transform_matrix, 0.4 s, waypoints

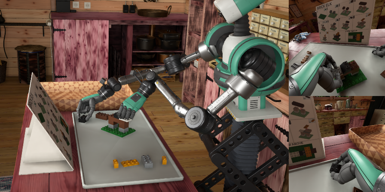R 705 -191 27, 24 56 -80, 92 -39 0, 16, tips 15 24 124, 15 66 126, 7 44 64, -10 42 56, -22 41 51. L 513 -68 77, 26 -24 -94, -66 -75 1, 7, tips 17 -30 106, 18 -60 108, 6 -43 74, -10 -40 66, -21 -39 60. Base. Camera 556 1507 711, -8 -95 -32, -100 7 4
right matrix: 0.312 0.920 0.238 0.705 0.733 -0.392 0.556 -0.191 0.605 0.002 -0.796 0.027; gripper: 0.016; thumb: 0.015 0.024 0.124; index: 0.015 0.066 0.126; middle: 0.007 0.044 0.064; ring: -0.010 0.042 0.056; little: -0.022 0.041 0.051
left matrix: 0.706 -0.660 0.257 0.513 -0.614 -0.751 -0.242 -0.068 0.353 0.013 -0.936 0.077; gripper: 0.007; thumb: 0.017 -0.030 0.106; index: 0.018 -0.060 0.108; middle: 0.006 -0.043 0.074; ring: -0.010 -0.040 0.066; little: -0.021 -0.039 0.060
base: 0.000 0.000 0.000

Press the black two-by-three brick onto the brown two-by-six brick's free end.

right matrix: 0.312 0.920 0.238 0.705 0.733 -0.392 0.556 -0.191 0.605 0.001 -0.797 0.027; gripper: 0.001; thumb: 0.016 0.036 0.122; index: 0.017 0.054 0.122; middle: 0.007 0.044 0.063; ring: -0.010 0.041 0.057
left matrix: 0.706 -0.660 0.256 0.513 -0.614 -0.751 -0.242 -0.068 0.352 0.013 -0.936 0.063; gripper: 0.000; thumb: 0.017 -0.035 0.106; index: 0.019 -0.053 0.108; middle: 0.006 -0.044 0.074
